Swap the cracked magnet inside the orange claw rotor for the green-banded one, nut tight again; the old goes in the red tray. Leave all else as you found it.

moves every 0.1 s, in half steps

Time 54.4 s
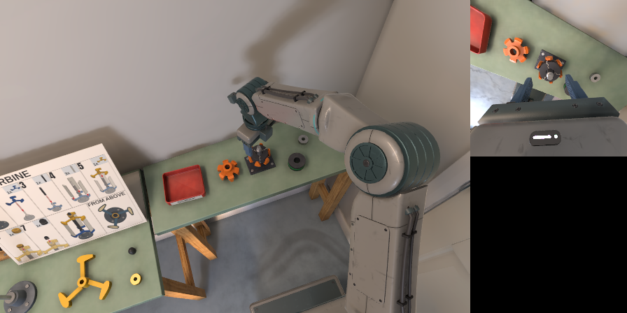C562 R496698361499600500567501574068e545600299

R503504502501500498500
hold
hold
hold
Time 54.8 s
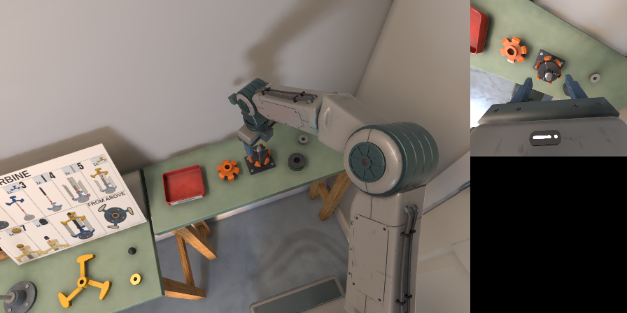C562 R497699361500600500567500574068e544600299

R501522498
R501546498
R500558500
R500550500
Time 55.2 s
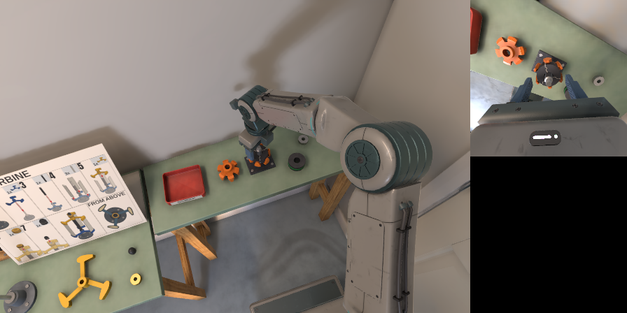C562 R497706361500600500567500574068e544603301

R500534500
R500520500
R500510500
R500504500
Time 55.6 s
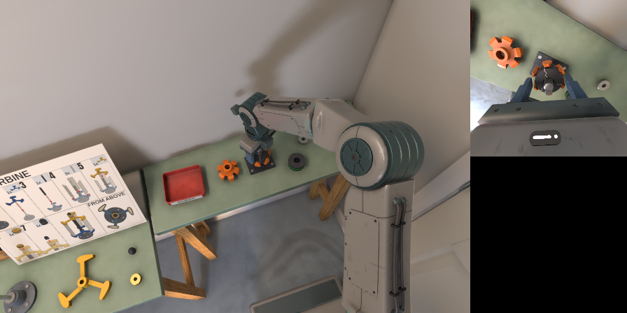C562 R497711361500600500567500574068e543605303

hold
R500500500500500500460
R500500500500500500460
R500500500500500500460
